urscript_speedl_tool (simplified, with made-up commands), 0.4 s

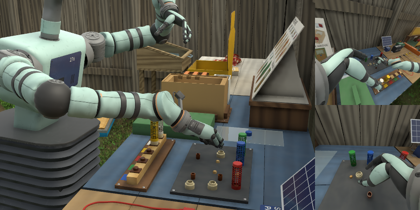R 161 445 1097, 41 75 52, 78 0 -62, 21, tips 13 16 105, 13 62 105, 5 37 62. L 45 166 1340, -37 62 -69, -92 -13 38, 81, tips 13 10 103, 18 -89 104, 3 -89 105. Base. Camera 1351, 0 29 96, 100 0 0

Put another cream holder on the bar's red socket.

right: speedl(in_tool([-0.010, 0.024, 0.027, 0.00, 0.00, 0.02]), a=5)
right: rq_move(189)
right: set_thumb([0.000, 0.000, 0.000])
right: set_index([0.000, 0.000, 0.000])
right: set_middle([0.000, 0.000, 0.000])
left: speedl(in_tool([-0.001, 0.000, -0.001, 0.00, 0.00, 0.00]), a=5)
left: rq_move(0)
left: set_thumb([0.000, 0.000, 0.000])
left: set_index([0.000, 0.000, 0.000])
left: set_middle([0.000, 0.000, 0.000])
set_base([0.000, 0.000, 0.000])
